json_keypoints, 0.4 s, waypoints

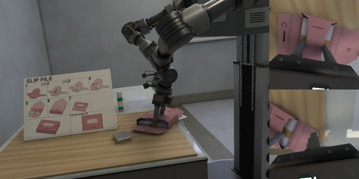R 358 -180 66, 25 8 -96, -3 -100 -9, 0. L 409 -21 47, 19 -20 -96, -72 -69 0, 60. Base. Camera 755 966 432, -23 -94 -23, -96 26 -10
{"right": {"points": [327.9, -188.8, 181.5, 358.6, -169.7, 66.7, 358.1, -189.6, 65.0]}, "left": {"points": [385.8, 2.4, 162.5, 379.9, -48.7, 47.0, 437.2, 6.4, 47.1]}, "base": [0.0, 0.0, 0.000]}

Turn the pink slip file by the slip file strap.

{"left": {"points": [378.3, -7.3, 162.4, 388.3, -55.8, 46.9, 425.2, 9.0, 47.0]}}
